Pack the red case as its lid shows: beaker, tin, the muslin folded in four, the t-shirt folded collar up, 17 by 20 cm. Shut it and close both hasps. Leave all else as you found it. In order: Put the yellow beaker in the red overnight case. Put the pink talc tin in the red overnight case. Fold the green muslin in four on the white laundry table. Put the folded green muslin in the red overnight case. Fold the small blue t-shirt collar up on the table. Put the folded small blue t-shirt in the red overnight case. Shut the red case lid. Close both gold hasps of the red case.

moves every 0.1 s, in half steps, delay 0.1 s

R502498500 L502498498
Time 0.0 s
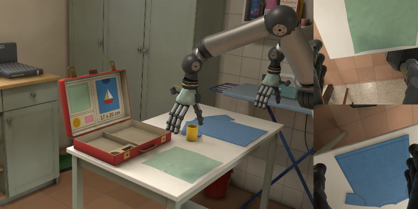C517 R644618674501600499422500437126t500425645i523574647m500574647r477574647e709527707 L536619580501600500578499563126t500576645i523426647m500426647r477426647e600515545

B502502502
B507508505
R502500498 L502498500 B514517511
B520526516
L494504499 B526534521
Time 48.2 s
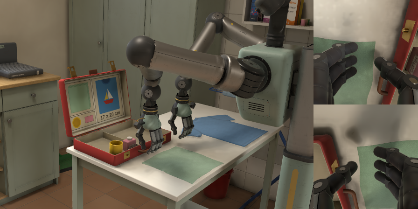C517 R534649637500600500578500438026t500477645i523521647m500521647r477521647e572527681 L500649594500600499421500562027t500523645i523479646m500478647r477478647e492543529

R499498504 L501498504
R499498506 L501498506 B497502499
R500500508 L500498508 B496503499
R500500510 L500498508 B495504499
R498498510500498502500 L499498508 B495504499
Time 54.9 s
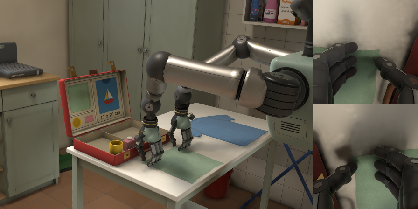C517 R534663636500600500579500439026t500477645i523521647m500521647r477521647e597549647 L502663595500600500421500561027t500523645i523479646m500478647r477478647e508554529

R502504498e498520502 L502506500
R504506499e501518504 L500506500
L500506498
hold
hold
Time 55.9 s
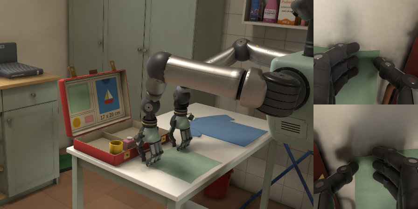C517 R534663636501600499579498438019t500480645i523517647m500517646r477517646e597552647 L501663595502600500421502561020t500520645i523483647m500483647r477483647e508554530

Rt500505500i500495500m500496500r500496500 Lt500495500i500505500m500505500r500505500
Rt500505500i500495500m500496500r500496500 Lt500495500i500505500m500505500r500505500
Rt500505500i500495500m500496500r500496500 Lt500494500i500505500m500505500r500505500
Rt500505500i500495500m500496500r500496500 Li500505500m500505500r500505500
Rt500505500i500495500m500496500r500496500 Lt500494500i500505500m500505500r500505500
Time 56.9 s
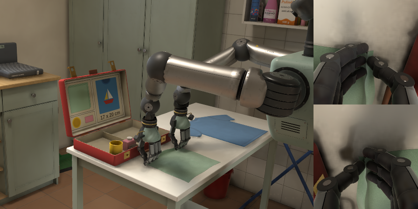C517 R534663636501600499579499438001t500490645i523503647m500509647r477506646e597552647 L501663595502600500421502561000t500511646i523496647m500493648r477497647e508554530

Rt500504499m500494499r500495500 Lt500491496i500503498m500506497r500503498
Rt500505498i500498499m500497499r500499500 Lt500486493i500506497m500509496r500506497
Rt500510495i500496498m500493497r500497498 Lt500483492i500507497m500511496r500507497
Rt500515493i500494497m500491496r500495497
Rt500516492i500494497m500490496r500494497
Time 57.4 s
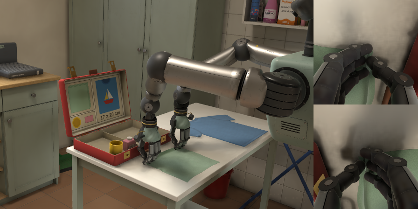C517 R534663636501600499579499438000t500491646i523499646m500509647r477502646e597552647 L501663595502600500421502561000t500510646i523503644m500492647r477501645e508554530

hold
hold
hold
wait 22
R507502497 L503502494
R507496495500500500500 L505498493500500502500
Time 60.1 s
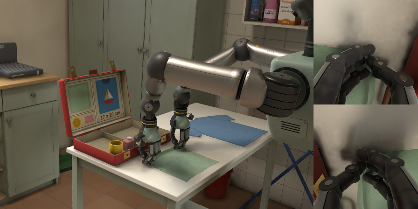C517 R534663636501600499579498438000t500492645i523494643m500509647r477500645e597552647 L502663595502600499421502561000t500510646i523505644m500492648r477502645e508554530

R509490496502500502500 L505492493
R509482496 L508484491502500502500
R510476492504500503500 L510476492503500505500
R512474492504500503500 L510474490503500505500m500513495
R511476494504500503500 L508476491
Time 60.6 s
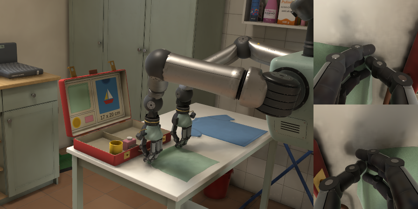C517 R536659634499600501579501439000t500492645i523494643m500510647r477500645e600548649 L503659593499600501421498562000t500508645i523505644m500491649r477502645e507551526

R509480496502500502500 L507480493502500502500
R507486495502500502500 L505486495
R505490497 L503490494
R504494499 L503492496
hold
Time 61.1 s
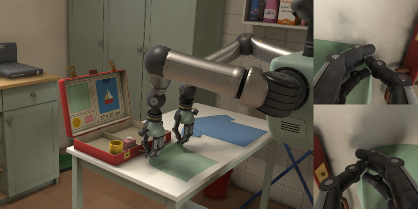C517 R537655633497600502579504439000t500492645i523494643m500510648r477500645e602545650 L504655592498600502421497562000t500508645i523505644m500491649r477502645e506549524

hold
hold
R505494497 L505494495502500502500
R509488494502500502500 L507488493
R514482488 L512482490504500503500
R519478485503500505500 L517478485503500505500
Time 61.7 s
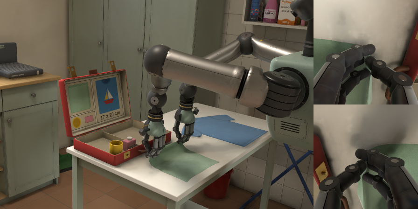C517 R538654633496600503579505439000t500492645i523494643m500510648r477500645e603544651 L505654592497600503421496562000t500508645i523505644m500491649r477502645e506547522

R524476480503500505500 L522474480503500505500
R529474477505500505500 L527472477505498505500
R533476474505500507500 L529476473505498507500
R534480472505502507500 L534482472505500507500
R536486470505502507500 L534484472507500507500
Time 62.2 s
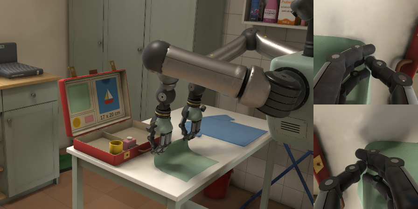C517 R545647627491599507578512439000t500492645i523494643m500510648r477500645e609539654 L512648586491599507421489561000t500508645i523505644m500491649r477502645e504543515

R536490470507500507500e510486502 L534488470507500507500e498486479
R536492468507500507500 L536494468505500507500
R536496468505500507500 L536498468504500509500
R538504470505500507500 L536504470505500507500
R536512472507500507500 L534510472507500507500
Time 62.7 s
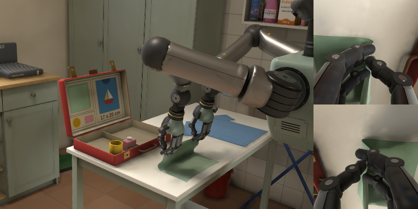C517 R554646619483598512577521440000t500492645i523494643m500510648r477500645e611537655 L521646578484598513423479560000t500508645i523505644m500491649r477502645e504541510

R536518472507500507500 L534518472507500507500
R534522472505500507500 L532522471505500507500
R531524473505500507500 L531524475505500507500
R531526477507500507500e474512485 L531526477506500509500
R530528479507500507500 L529528477506500509500
